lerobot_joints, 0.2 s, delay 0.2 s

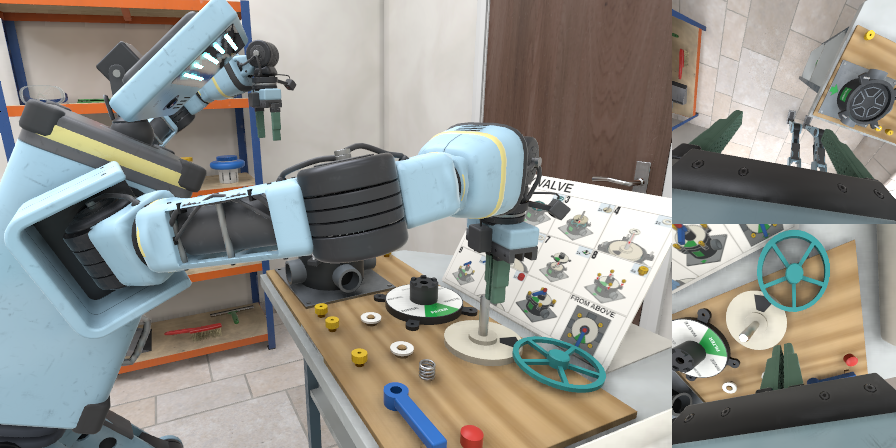R joints 140 55 -110 76 103 -90 33, 571 -429 139, 0 1 -100, -23 -97 -1, 3. L joints 154 48 -93 85 -67 115 -138, 489 317 345, 0 0 -100, 0 -100 0, 110. Torso joints 387. Base. Camera 59 -871 442, 45 85 -28, 88 -48 -3
{"right_j1.pos": 139.8, "right_j2.pos": 54.6, "right_j3.pos": -110.1, "right_j4.pos": 76.5, "right_j5.pos": 102.9, "right_j6.pos": -90.3, "right_j7.pos": 32.9, "right_grip.pos": 3, "left_j1.pos": 154.4, "left_j2.pos": 47.9, "left_j3.pos": -93.0, "left_j4.pos": 85.0, "left_j5.pos": -66.6, "left_j6.pos": 115.2, "left_j7.pos": -138.1, "left_grip.pos": 100, "t1.pos": 387.4, "forward.pos": 0.0, "left.pos": 0.0, "turn_left.pos": 0.0}

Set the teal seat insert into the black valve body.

{"right_j1.pos": 136.5, "right_j2.pos": 49.9, "right_j3.pos": -108.8, "right_j4.pos": 63.6, "right_j5.pos": 103.0, "right_j6.pos": -90.7, "right_j7.pos": 25.1, "right_grip.pos": 46, "left_j1.pos": 154.4, "left_j2.pos": 47.8, "left_j3.pos": -93.0, "left_j4.pos": 84.9, "left_j5.pos": -66.6, "left_j6.pos": 115.2, "left_j7.pos": -138.2, "left_grip.pos": 100, "t1.pos": 387.4, "forward.pos": 0.0, "left.pos": 0.0, "turn_left.pos": 0.0}
